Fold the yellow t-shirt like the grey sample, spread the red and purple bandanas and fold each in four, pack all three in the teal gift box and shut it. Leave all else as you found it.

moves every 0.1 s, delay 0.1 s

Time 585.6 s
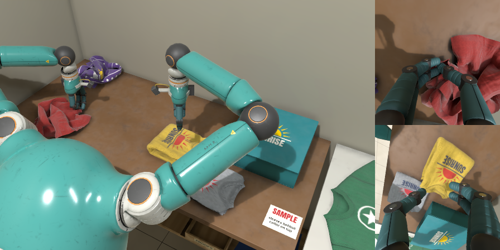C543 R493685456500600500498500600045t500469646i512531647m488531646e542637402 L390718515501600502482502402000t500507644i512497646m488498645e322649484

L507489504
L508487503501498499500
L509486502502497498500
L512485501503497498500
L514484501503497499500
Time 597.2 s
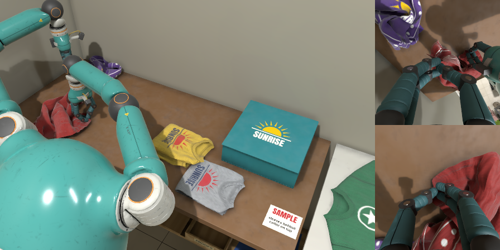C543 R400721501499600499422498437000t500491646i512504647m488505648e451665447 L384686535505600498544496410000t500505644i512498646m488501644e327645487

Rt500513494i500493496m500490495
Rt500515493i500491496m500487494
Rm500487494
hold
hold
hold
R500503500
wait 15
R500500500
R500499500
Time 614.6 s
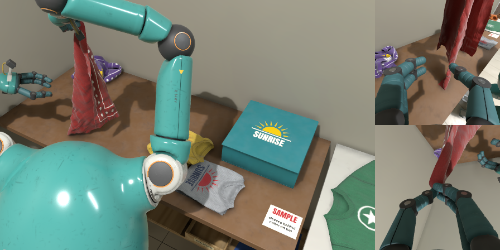C543 R420609478488561578416536459000t500494645i512499645m488505648e492607441 L378675486587540529531501405045t500532646i512469647m488469647e289662405

R501499499501500500500 L502506500500502497500
hold
R500500500 L500501500
hold
hold
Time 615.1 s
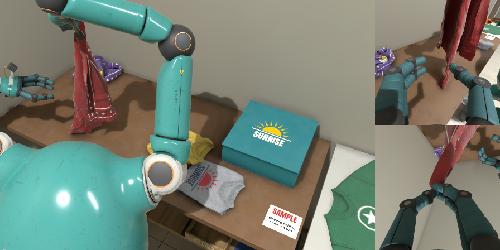C543 R420609478488560579416536460000t500494645i512499645m488505648e492607440 L379678486590536526528500404045t500532646i512469647m488469647e289663405

hold
hold
hold
hold
hold
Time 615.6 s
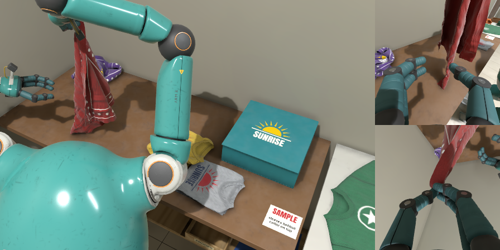C543 R420609478488560579416536460000t500494645i512499645m488505648e492607440 L379678486590536526528500404045t500532646i512469647m488469647e289663405

hold
hold
hold
hold
hold
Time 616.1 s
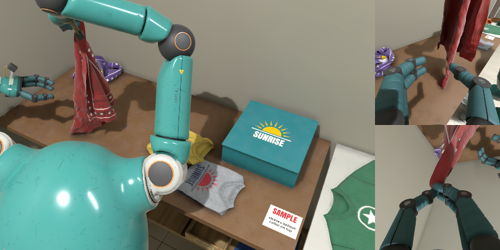C543 R420609478488560579416536460000t500494645i512499645m488505648e492607440 L379678486590536526528500404045t500532646i512469647m488469647e289663405

hold
hold
hold
hold
hold
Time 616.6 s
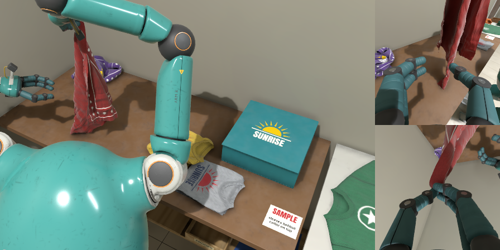C543 R420609478488560579416536460000t500494645i512499645m488505648e492607440 L379678486590536526528500404045t500532646i512469647m488469647e289663405

hold
hold
hold
L503501501
L506502501
L508503502
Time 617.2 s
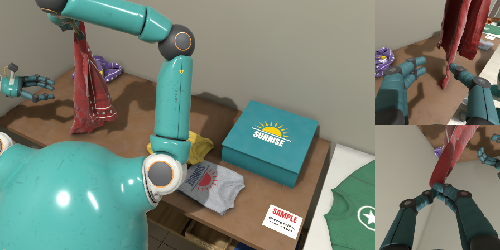C543 R420609478488560579416536460000t500494645i512499645m488505648e492607440 L380678486590536526528500404045t500532646i512469647m488469647e289663406

L509503502
L511503502
L511503502
L512503503
L512504503499500500500
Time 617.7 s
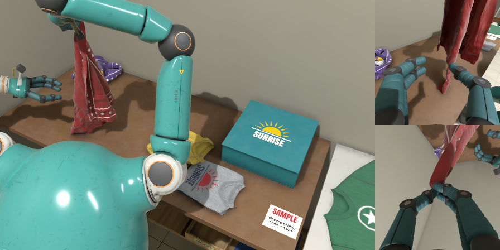C543 R420609478488560579416536460000t500494645i512499645m488505648e492607440 L385680487590536526528500404045t500532646i512469647m488469647e290661410

L512504503
L511503502
L510503502
L509503502
L508503502
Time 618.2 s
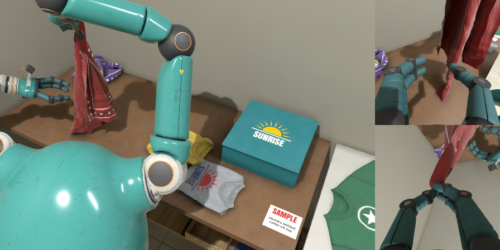C543 R420609478488560579416536460000t500494645i512499645m488505648e492607440 L392681489590536526528499404045t500532646i512469647m488469647e291659416

L507502501
L504501501
hold
hold
hold
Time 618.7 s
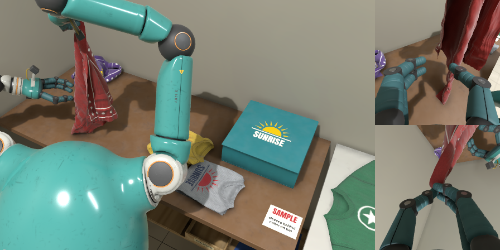C543 R420609478488560579416536460000t500494645i512499645m488505648e492607440 L394682489590536526528500404045t500532646i512469647m488469647e291657419

hold
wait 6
L502501501500501500500t500498500i500501500m500501500
L505503502500502500500t500494499i500504499m500504499
L506504502500503499500t500496500i500504500m500504500
L507504503500504499500t500495498i500504499m500504499
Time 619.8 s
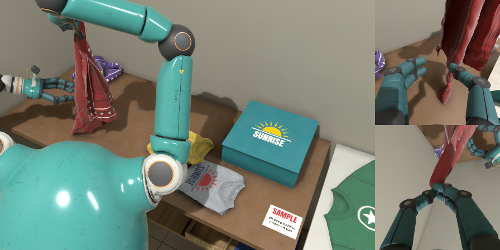C543 R420609478488560579416536460000t500494645i512499645m488505648e492607440 L395683490590536525527500404042t500530646i512470647m488471647e291657420

L508504503501504499500t500489497i500509498m500508498
L509505504501504499500t500501500i500501500m500501500
L509506504500504499500t500503501
L510506504500504500500
L510506504500504500500t500502501
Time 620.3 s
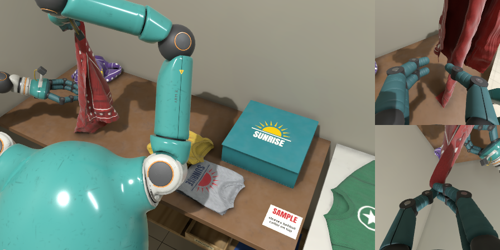C543 R420609478488560579416536460000t500494645i512499645m488505648e492607440 L400685491592534518519500402033t500525645i512475646m488475646e294655428

L510505504500505499500
L507504504500504499500
L505504503501503500500e502502510
L505503502501502500500e502506509
L505504501500502499500e501507508
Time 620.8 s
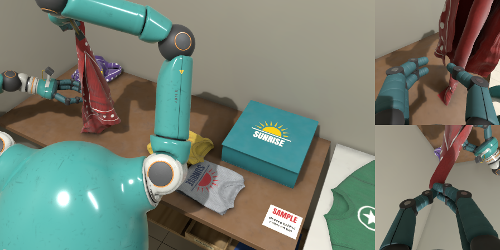C543 R420609478488560579416536460000t500494645i512499645m488505648e492607440 L404688493594533511511500401036t500527646i512474646m488474646e297653435

L506503501500503499500e502507509
L507503502500503499500e503506510
L507504502500503499500e503506510
L505503502e503505508
L502502501500501500500e501504504
